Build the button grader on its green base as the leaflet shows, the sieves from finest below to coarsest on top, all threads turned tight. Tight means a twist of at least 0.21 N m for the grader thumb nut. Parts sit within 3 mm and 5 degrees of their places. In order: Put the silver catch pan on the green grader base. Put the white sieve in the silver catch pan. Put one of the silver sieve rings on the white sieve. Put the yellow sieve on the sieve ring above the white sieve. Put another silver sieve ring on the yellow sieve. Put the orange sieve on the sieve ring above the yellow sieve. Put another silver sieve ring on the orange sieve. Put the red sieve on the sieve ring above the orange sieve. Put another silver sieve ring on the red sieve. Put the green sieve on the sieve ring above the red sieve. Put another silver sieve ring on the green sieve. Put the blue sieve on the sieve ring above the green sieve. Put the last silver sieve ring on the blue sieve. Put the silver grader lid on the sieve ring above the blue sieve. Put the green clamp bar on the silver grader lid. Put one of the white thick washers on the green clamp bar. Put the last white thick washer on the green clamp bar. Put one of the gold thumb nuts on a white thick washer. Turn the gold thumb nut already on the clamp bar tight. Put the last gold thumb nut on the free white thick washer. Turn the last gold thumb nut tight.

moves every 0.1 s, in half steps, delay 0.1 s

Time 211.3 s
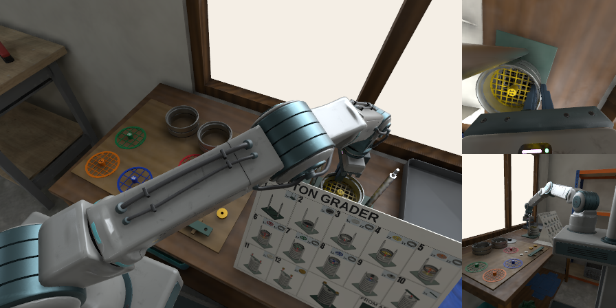C551 R582670366500600500513500599008e521573315

hold
hold
R500498500
R500486500
R500470500
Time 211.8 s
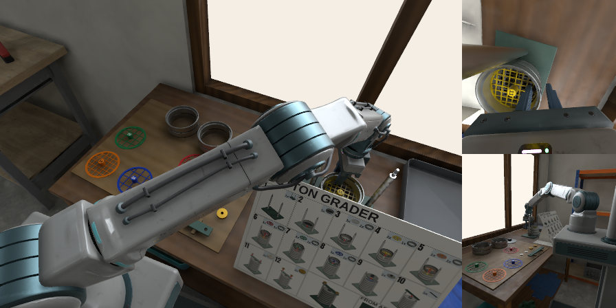C551 R582670366500600500514500599028e521573316

R500440500
R500416500
R500394500
R500386500
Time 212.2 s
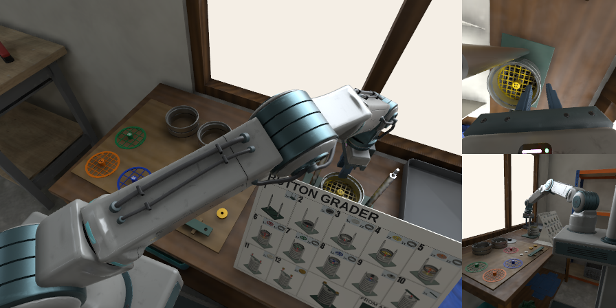C551 R582659366500600500514500599028e520566314

R500382500
R494384501502500501500
R479388503502502501500
R457400504500506500500e469430481
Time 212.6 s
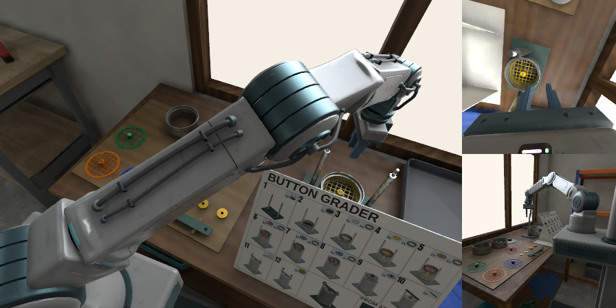C551 R581636367500600500513500599028e516554312

R426432508500512500500e458418481
R401466512500518500503e448414484
R387496515499520502500
R385514515499520502500
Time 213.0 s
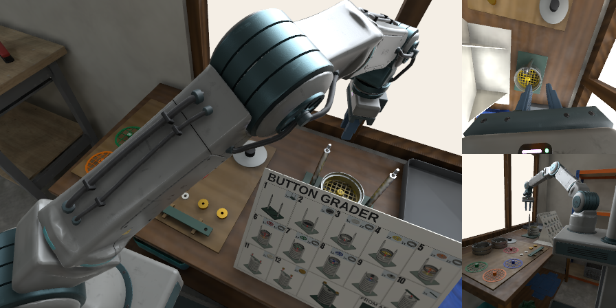C551 R568621368500600501521499598031e508538308

R386522514499520502500
R384522513500520500500
R384522513500520500500
R384522513499520502500
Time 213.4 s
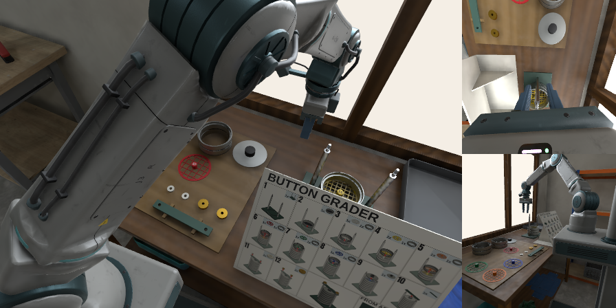C551 R545625370500600500535500594031e497526308

R386524514499520502500
R387524515500520500503
R386526514500520500500
R386526514502518501500
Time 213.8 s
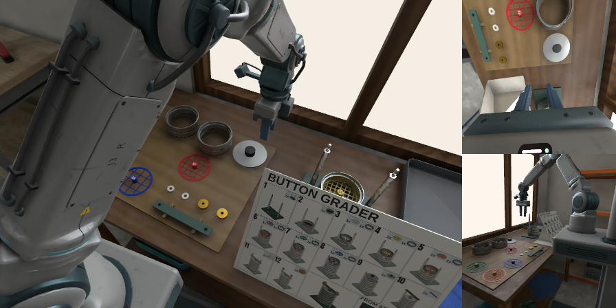C551 R521630373500600500548500588034e486519311

R386528514501518503500
R387526515499520502500
R386528514499520502500
R386530514500520500503
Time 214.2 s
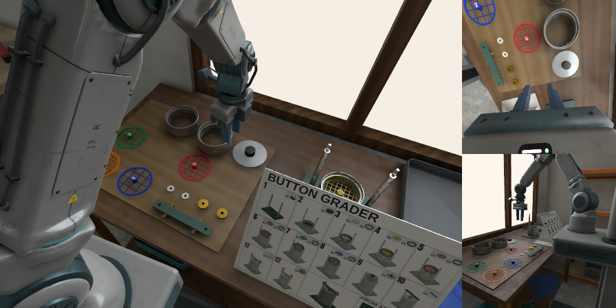C551 R498635375500600500559500580034e476516315

R387530512500520500500
R388530513500520500500
R387530515500518500500
R386532514500518500500
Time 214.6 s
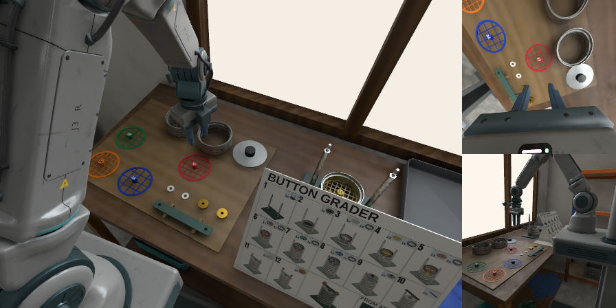C551 R475641378500600500570500571037e466515322

R387532512500520500500
R387530512499520502500
R388530513499520502500
R387532515500518500503
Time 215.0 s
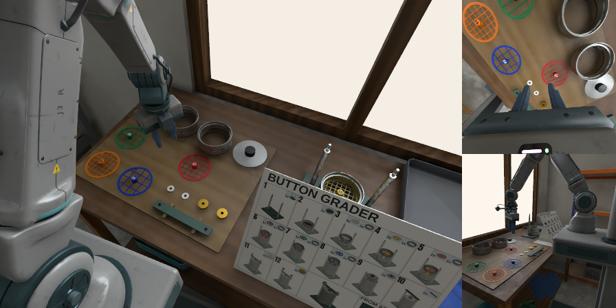C551 R452648380500600500579500561037e454517330

R387532515500518500500
R386530514502520501500
R387530512502520501500
R387532512500520500500
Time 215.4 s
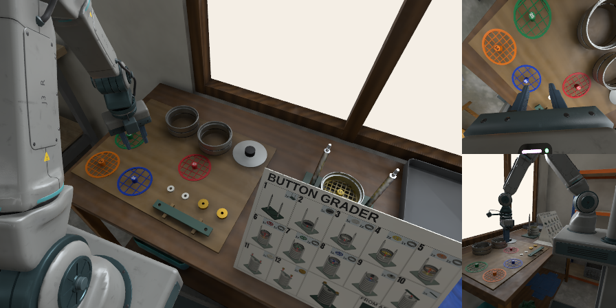C551 R429654382500600500587500549040e440521337

R387532512500518500500
R391534512500518500503
R399536510502518501500
R414540510502516501500
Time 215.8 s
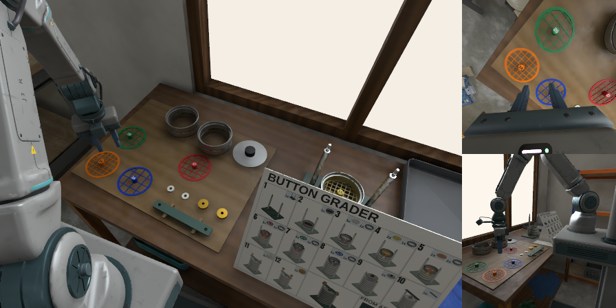C551 R406661385501600500593500537043e423527342

R444538507
R472530504500504500500
R492516502
R497506501
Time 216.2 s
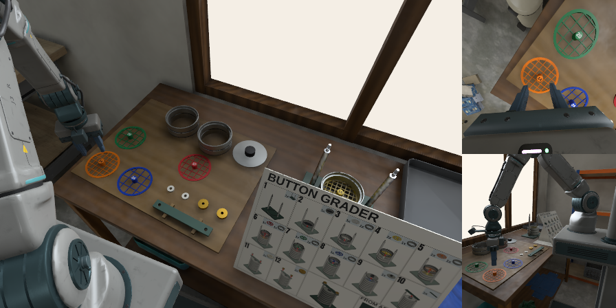C551 R394668386501600500595499530043e413534345

hold
hold
hold
R503512499
R504530500
